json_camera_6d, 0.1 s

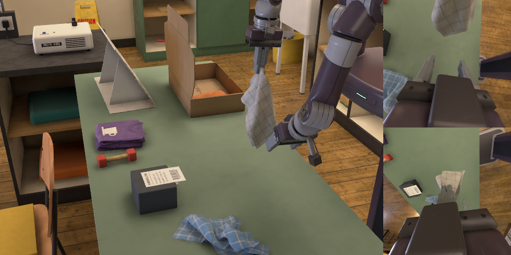R 199 -174 1370, -7 89 45, 98 -1 19, 2. L 247 47 1279, -20 35 91, 97 -8 24, 60. Base. Camera 815, -1 -89 -47
{"right": {"position": [0.199, -0.174, 1.370], "rotation": [-0.175, -0.454, 0.873, 0.982, -0.014, 0.190], "gripper": 0.002}, "left": {"position": [0.247, 0.047, 1.279], "rotation": [-0.154, -0.933, 0.326, 0.968, -0.076, 0.239], "gripper": 0.060}, "base": [0.000, 0.000, 0.000]}

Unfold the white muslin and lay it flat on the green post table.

{"right": {"position": [0.199, -0.174, 1.370], "rotation": [-0.033, -0.451, 0.892, 0.997, 0.051, 0.063], "gripper": 0.006}, "left": {"position": [0.247, 0.048, 1.283], "rotation": [-0.155, -0.935, 0.319, 0.968, -0.079, 0.237], "gripper": 0.060}, "base": [0.000, 0.000, 0.000]}
